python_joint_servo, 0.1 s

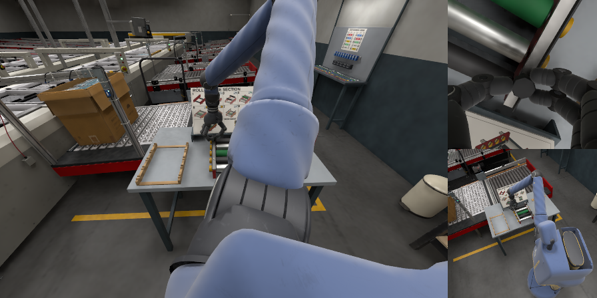R joints 7 124 -50 104 -44 24 53, 367 -887 99, -1 1 -100, 73 68 0, 20, tips 0 -23 158, 15 19 159, -15 20 159. Torso joints 673. Base. Head -74 37. Camera 76 -95 653, 22 -77 -60, -96 -28 0
arm.servo_j([0.129, 2.169, -0.870, 1.812, -0.766, 0.426, 0.932])
arm.gripper.move(0.020)
arm.move_thumb(0.000, -0.023, 0.158)
arm.move_index(0.015, 0.019, 0.159)
arm.move_middle(-0.015, 0.020, 0.159)
torso.move(0.673)
base.move(0.000, 0.000, 0.000)
head.move(-1.288, 0.640)

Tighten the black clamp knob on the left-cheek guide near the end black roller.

arm.servo_j([0.199, 2.132, -0.866, 1.810, -0.846, 0.402, 1.365])
arm.gripper.move(0.005)
arm.move_thumb(0.000, -0.006, 0.149)
arm.move_index(0.015, 0.007, 0.153)
arm.move_middle(-0.015, 0.007, 0.153)
head.move(-1.287, 0.640)
